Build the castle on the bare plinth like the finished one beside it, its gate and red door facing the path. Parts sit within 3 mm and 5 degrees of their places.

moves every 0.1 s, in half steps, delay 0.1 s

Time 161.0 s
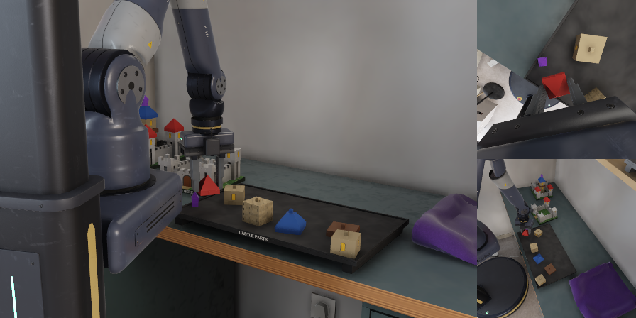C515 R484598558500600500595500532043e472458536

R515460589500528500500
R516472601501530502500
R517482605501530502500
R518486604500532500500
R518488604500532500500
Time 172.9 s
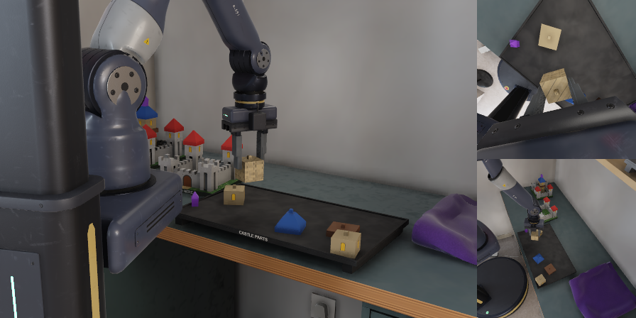C515 R506586554500600500591500542045e477454523

R484498540500538500500
R484498540502538499500
R483498539500538500500
R481498540501540502500
R484496540501540502500
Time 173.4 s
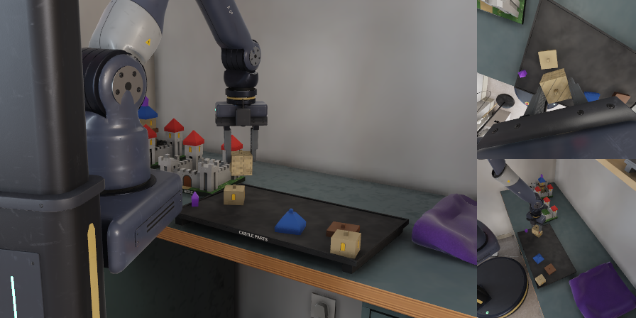C515 R502585565500600499600500507045e474455529

R484496540500538500500
R483498539500538500500
R484498540502538499500
R484498540502538499500
R483496539501538502500
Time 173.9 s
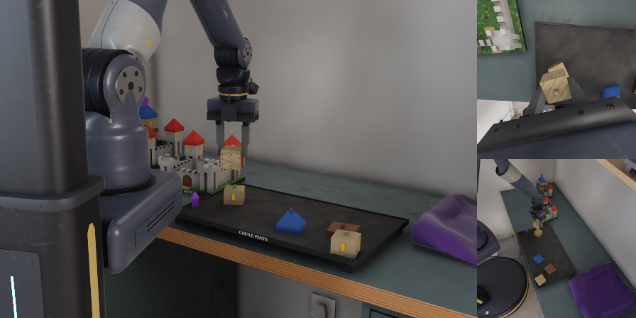C515 R498585576500600499596500471045e472457534

R483496539501538502500
R484498540500538500500
R486498539500538500500
R485496537500540500500
R483496539500538500500
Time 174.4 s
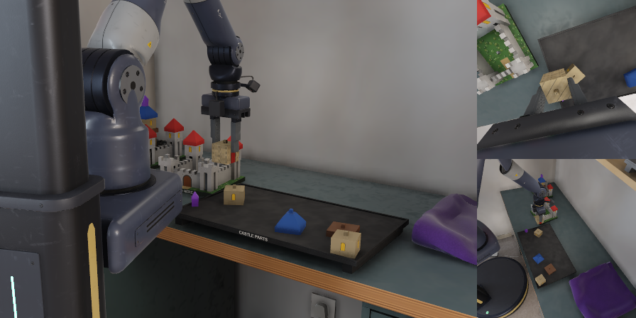C515 R493585587500600499579500439045e470460540

R484498540503538501500
R484498540503540501500
R483496539500540500500
R483496539500538500500
R484496540500538500500
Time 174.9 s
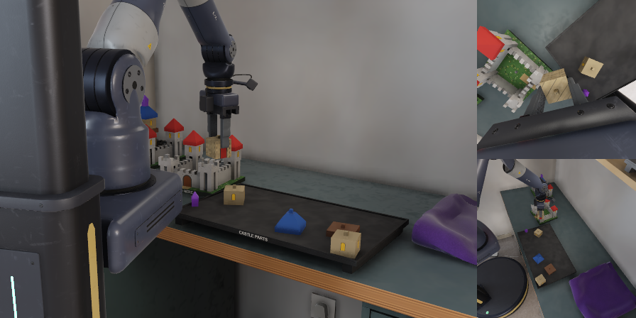C515 R489584598500600499552500415045e467463545

R485498537500538500500
R483498539501538502500
R484496540503538501500
R486496539502538499500
R485496537500538500500
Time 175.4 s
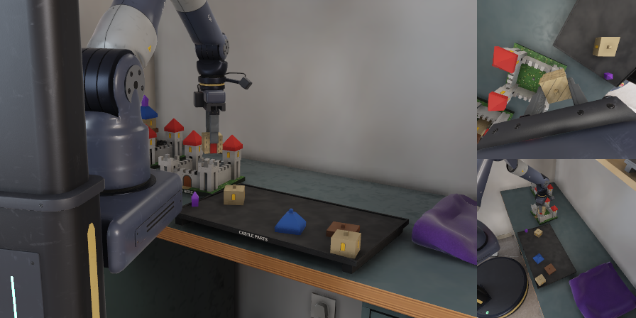C515 R484584609500600500518500402045e465467551

R483498539500538500500
R483498539500538500500
R485500537500538500500
R485506537503538501500
R485516537503538501500
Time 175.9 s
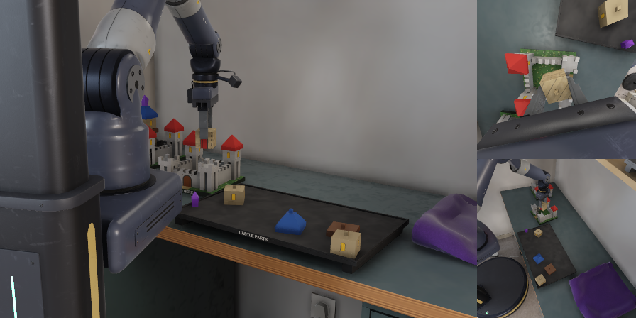C515 R480584620500600499482499402045e463472556

R485530535500536500500
R487544531500530500500
R492554520500520500500
R497558509502512499500
R499554503
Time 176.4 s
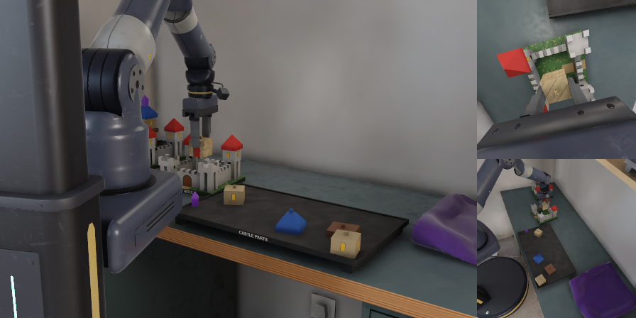C515 R476594629500600499454499411045e462482565

R500544500
R501524497
hold
R501498497
hold
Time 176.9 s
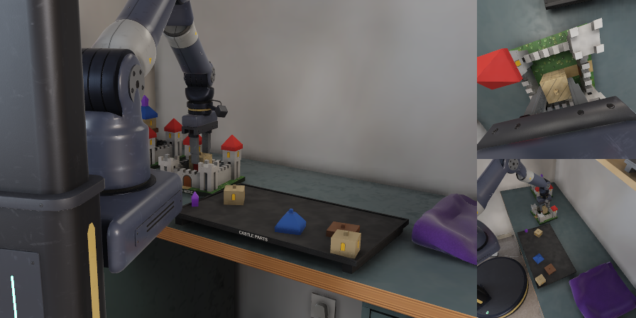C515 R476603629501600500453500412045e462488568

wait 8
R502510496498500501500
R502522496
R502526496499502503500
R501518497
R501514497
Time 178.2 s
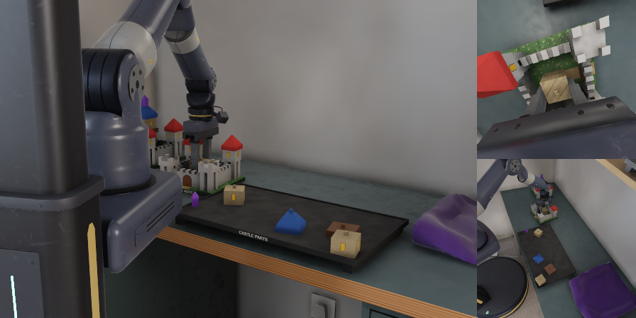C515 R476608629499600499452498412045e463490569

R499510498
hold
R501500497
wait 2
R502500499500500500510
hold
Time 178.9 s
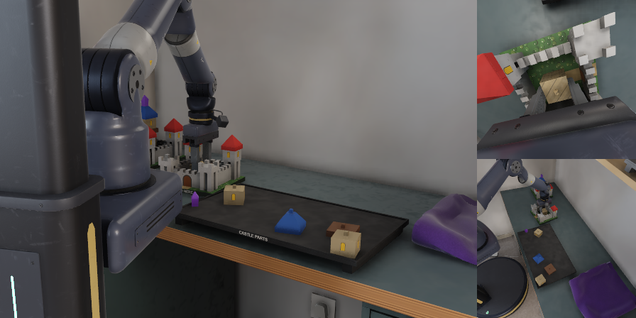C515 R476610629499600499452499412045e463492570

hold
R499498498
R499490498
R499474498
R501454497
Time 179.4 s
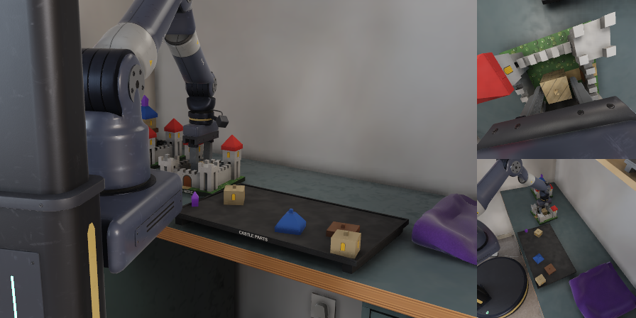C515 R476609629499600499452499412055e463492570

R502434496
R505424487500498500503
R511428473500494500500
R517440454500490500500
R527454433500486500500
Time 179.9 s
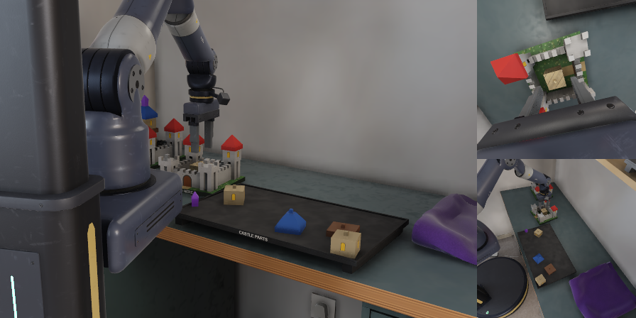C515 R477593626499600499454499411058e462480563

R534472416500482500500
R537486406500480500500
R539496402500480500500
R541500401500478500500
R540502399497478499500
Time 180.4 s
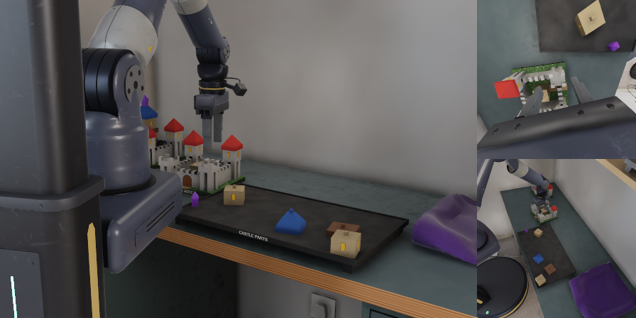C515 R486586605499600500469500405058e467466549

R540504399497478499500
R538514408500480500500
R536530414500482500500
R526540436500488500500
R516542457499492498500
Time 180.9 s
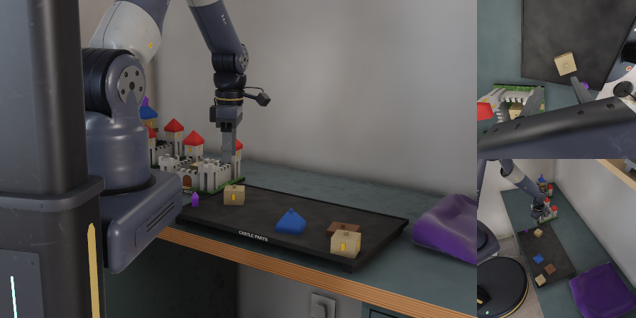C515 R497590580499600500488500401058e473461539

R508540477499496498500
R503538491500498500500
R501528494
R501512497
hold
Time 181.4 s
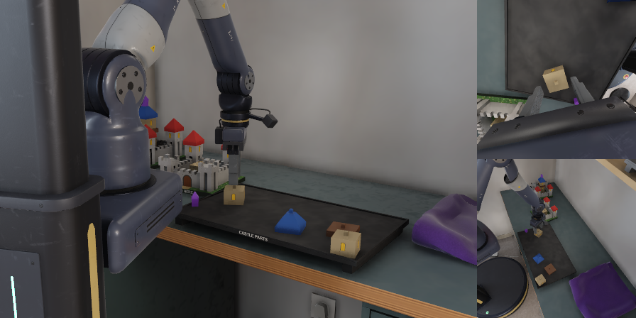C515 R499600573499600500492499400058e479465542

hold
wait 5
R500510500
R498522501
R498528501500498500500
R500528500
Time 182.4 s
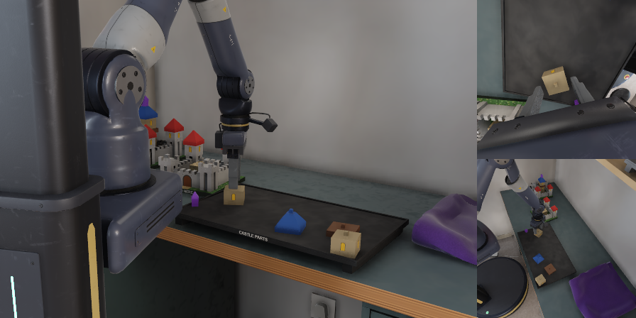C515 R499603573499600499492499400058e480467544

R502526499
R502520499
R499510498
hold
hold
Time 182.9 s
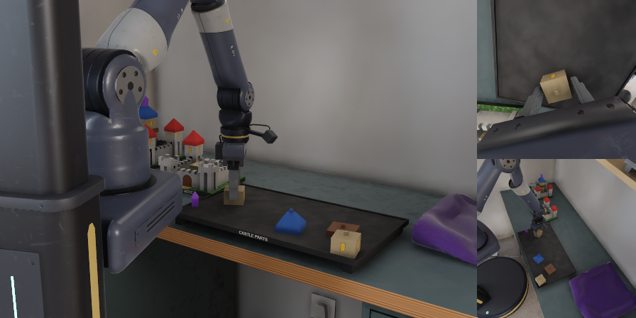C515 R499609574499600499493499400058e482471547

R500498500500500500460
R500500500500500500460
R499500498500500500460
R501500497500500500460
R501500497500500500490
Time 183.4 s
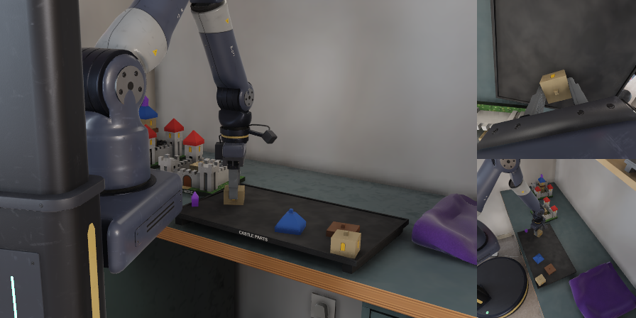C515 R499609574499600499493499400045e482471547

R501500497500500500490
R499500498500500500490
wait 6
R500488500
R500474500
R498452501
R496434508500494500500
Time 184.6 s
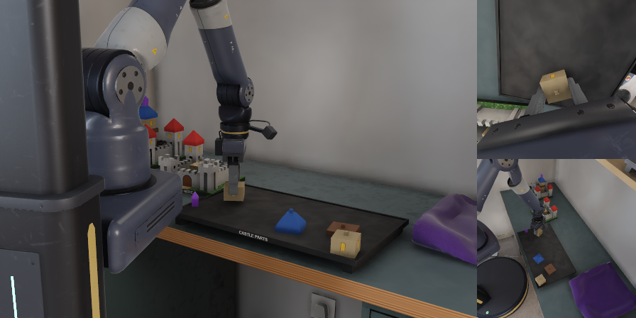C515 R499605574499600499493499400045e481470546

R490426524500484500500
R484430543500474500500
R477446555500468500500
R474462561500464500500
R473476563500462500500
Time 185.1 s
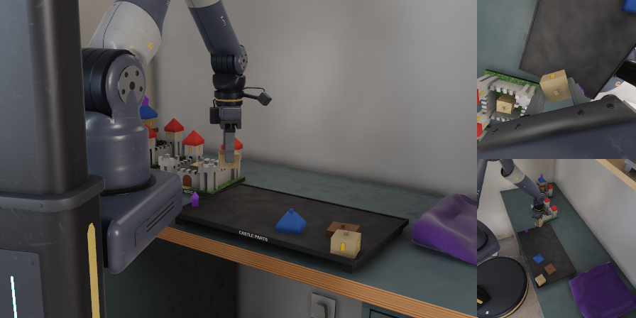C515 R495589584500600499513499401045e472461540

R474484564500462500500
R474488561501462502500
R474490561501462502500
R474490561502464499500
R473490563502464499500
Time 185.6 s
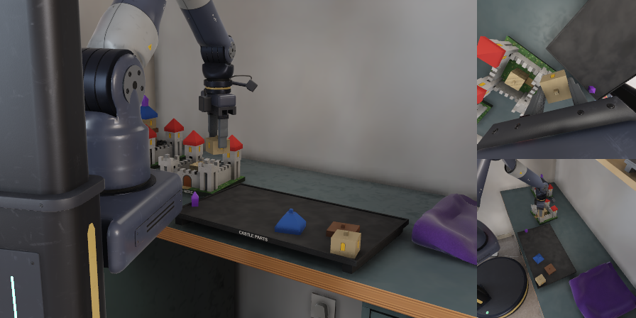C515 R488585601499600499547499412045e467464546

R473490563500462500500
R476492560500462500500
R476496563501462502500
R474502561501464502500
R475514556502466499500
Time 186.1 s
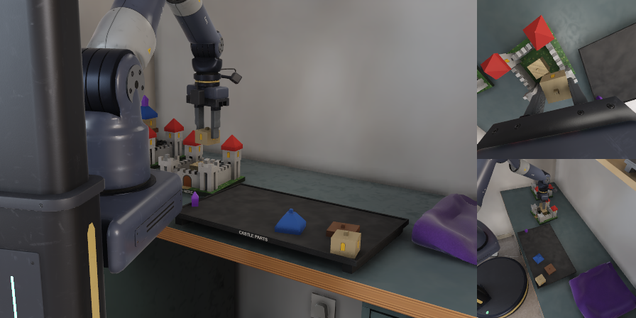C515 R481584618499600499575500434045e463470555

R478524549502468499500
R486530536501478502500
R492534523501486502500
R495534511500492500500
R498530504
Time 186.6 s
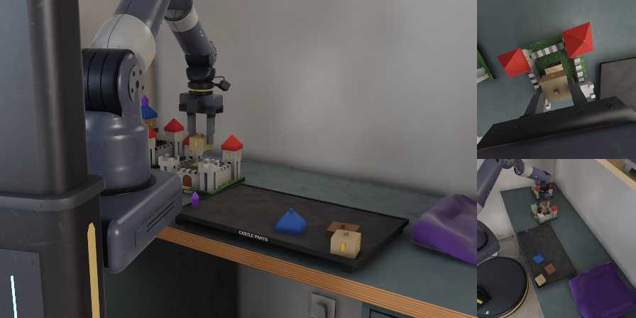C515 R476591629499600499588500452045e462480563

R500518500
hold
hold
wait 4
R501510497
R501522497502498499500
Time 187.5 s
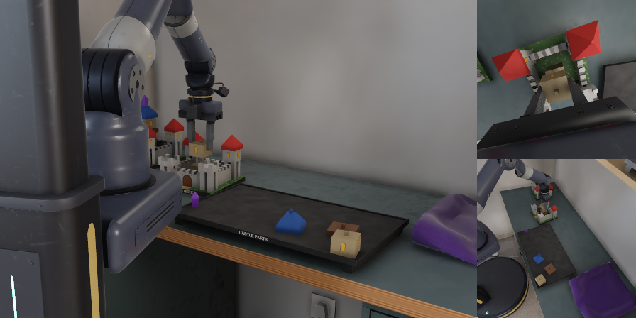C515 R476595629500600499588500452045e462483565

R501524497
R501518497
R501514497
R502512499
hold
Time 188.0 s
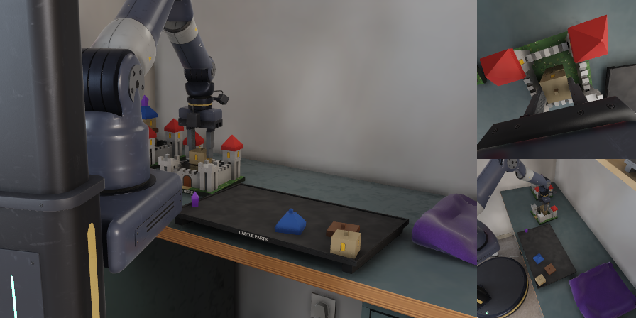C515 R476600629500600499588500453045e462486567

hold
hold
R501500497500500500510
hold
hold
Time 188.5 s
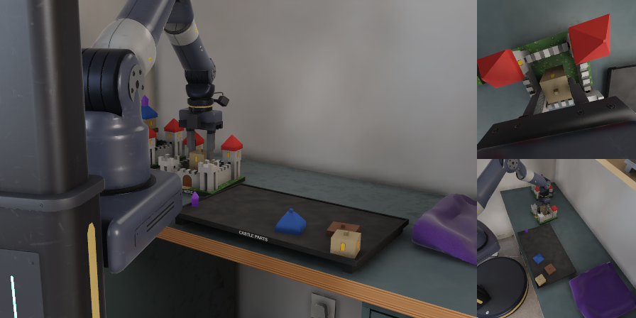C515 R476601629500600499588500453052e462486567

hold
R499488498
R499474498
R502456496
R506442491
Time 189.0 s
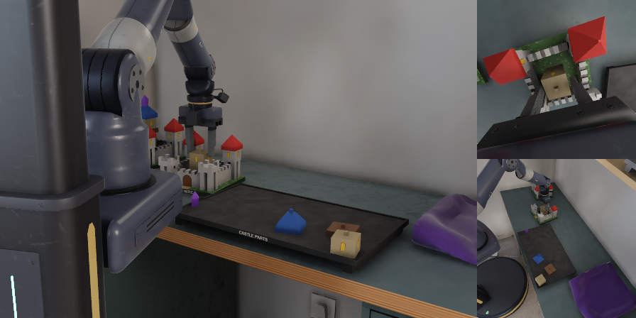C515 R476598629500600499588500453055e462485566

R512436482500500500513
R519442472
R533458456
R546472437500498500500
R557484421
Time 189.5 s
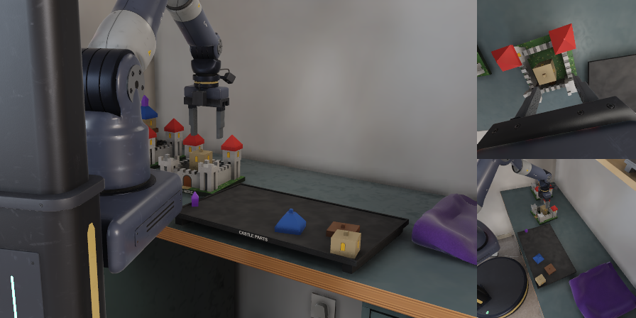C515 R482584622500600500588500453068e463474558

R561496416500498500500
R563506415
R563508415500498500500
R563508415
R563508415
